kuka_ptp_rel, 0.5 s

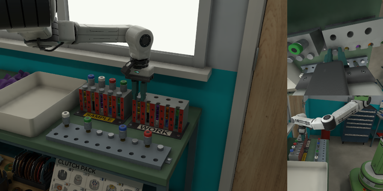R joints -41 67 92 76 -68 -82 -36, 856 -22 917, 1 0 -100, -1 -100 0, 20. Torso joints 547. Base. Camera -131 -412 1434, 84 32 -44, 36 -93 2

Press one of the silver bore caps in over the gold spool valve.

PTP_REL {A1 0.06, A2 0.75, A3 0.94, A4 -0.05, A5 -1.03, A6 0.73, A7 -0.22}
GRIP(35.4)
